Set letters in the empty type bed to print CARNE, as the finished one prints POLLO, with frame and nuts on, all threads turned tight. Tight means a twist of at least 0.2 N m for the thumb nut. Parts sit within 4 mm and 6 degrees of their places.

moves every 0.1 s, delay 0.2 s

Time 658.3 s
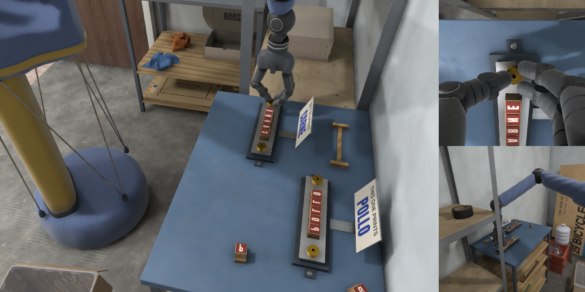C545 R542673487500600500595500470008t500488671i515518676m485518676e480543409

R497501501500495500500t500488505
R498496501500477500500t500487505
R499488500500460499500t500495502
R499489500500454499500t500501500i500501501m500501501e499494501
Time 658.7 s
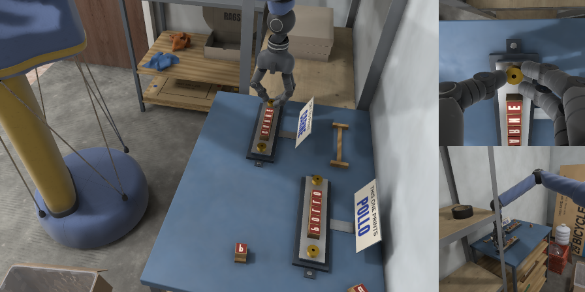C545 R541674487499600500596501471019t500479674i515521677m485520676e480544408

R499494500500452500500t500502500m500502501e501495503
R499498500500452500500t500501500i500502501m500503501e502496504
R500498501500452500500t500499501
R499499500500453500500m500502501
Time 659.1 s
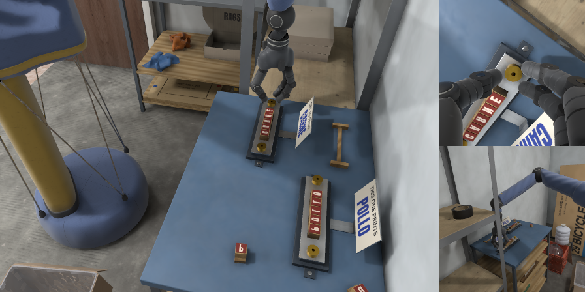C545 R541671487500600500593500537023t500476676i515522677m485521677e479541409

R499498500500453500500
R499498500500453500500t500499500e501497502
R499498501500452500500m500501500
R499499500500453500500e503485510
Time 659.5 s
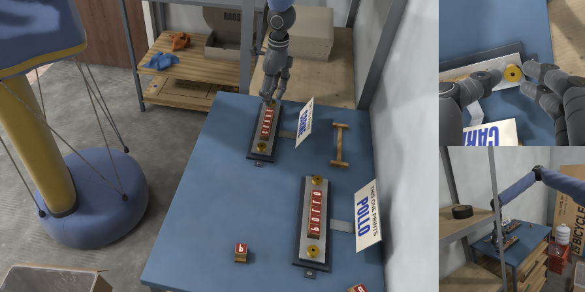C545 R542671487500600500545500589026t500475677i515523678m485523678e480537411

R500498501500452500500e504476515
R500497501501452500500
R499497500501452500500
R499499500500452500500
